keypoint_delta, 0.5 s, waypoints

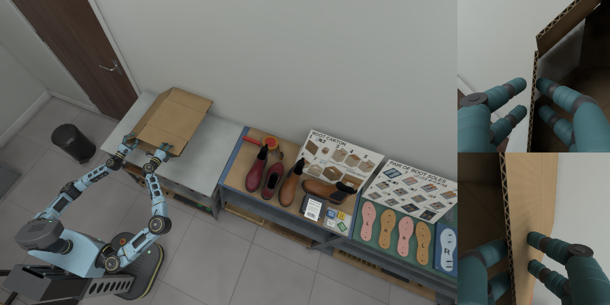R -367 1291 699, 37 29 88, 11 -96 27, 0, tips 19 -15 129, 19 -1 127, -19 -1 127, -19 -15 129. L -616 1342 796, 52 -17 84, 68 67 -29, 9, tips 19 9 131, 19 -16 131, -19 -16 131, -19 14 131. Base. Camera 1482, 0 89 45, 100 0 0

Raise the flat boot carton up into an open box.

R500500500495542488504457512t500482502i500528503m500528503r500479501 L500500500494494503506506497t500500500i500511500m500508500r500491500 B500500500
